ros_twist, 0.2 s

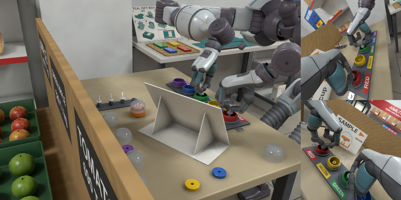R 617 60 46, 9 4 -99, 93 34 10, 0, tips 25 46 133, 28 68 135, 9 56 79. L 619 234 44, 7 -8 -99, -64 76 -11, 0, tips 24 -46 133, 28 -67 135, 9 -56 79. Base. Camera 1214 885 477, -38 -82 -43, -91 42 1

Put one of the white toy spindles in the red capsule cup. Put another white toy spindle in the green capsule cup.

right_twist: {linear: {x: 0.006, y: 0.000, z: -0.015}, angular: {x: 0.00, y: 0.00, z: 0.00}}
right_gripper: {position: 0.000}
right_thumb: {thumb_x: 0.000, thumb_y: -0.010, thumb_z: 0.000}
right_index: {index_x: 0.000, index_y: 0.010, index_z: 0.001}
right_middle: {middle_x: 0.000, middle_y: 0.000, middle_z: 0.000}
left_twist: {linear: {x: -0.002, y: 0.001, z: -0.014}, angular: {x: 0.00, y: 0.00, z: 0.00}}
left_gripper: {position: 0.000}
left_thumb: {thumb_x: 0.000, thumb_y: 0.010, thumb_z: 0.005}
left_index: {index_x: 0.000, index_y: -0.010, index_z: 0.005}
left_middle: {middle_x: 0.000, middle_y: 0.009, middle_z: 0.000}
cmd_vel: {linear: {x: 0.000, y: 0.000}, angular: {z: 0.00}}
